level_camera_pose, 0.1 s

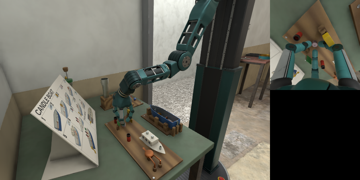R -72 417 614, 0 100 0, 84 0 -54, 23, tips 0 -20 152, 17 10 153, -17 10 153. Base. Camera 460, -1 38 93, 100 3 0
R482604404500600500584500446023t500500500i500500500m500500500 B500500500

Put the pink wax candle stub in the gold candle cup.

R482606403500600500584500446023
